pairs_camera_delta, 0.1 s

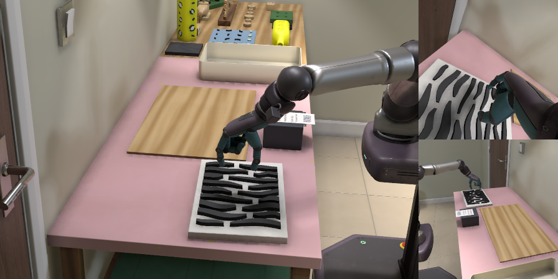R 67 56 1466, -2 90 42, -97 -13 21, 39, tips 15 9 124, 15 84 125, 7 43 74, -10 40 66, -21 40 59. Base. Camera 774, 2 -91 -42

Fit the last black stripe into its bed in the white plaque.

position x=+42 y=-50 z=+12 rotation rx=+0.2 ry=+0.1 rz=-0.2 grip=+1 thumb thumb_x=+0 thumb_y=-1 thumb_z=+0 index index_x=+0 index_y=+0 index_z=+0 middle middle_x=+0 middle_y=+0 middle_z=+0 ring ring_x=+0 ring_y=+0 ring_z=+0 little little_x=+0 little_y=+0 little_z=+0
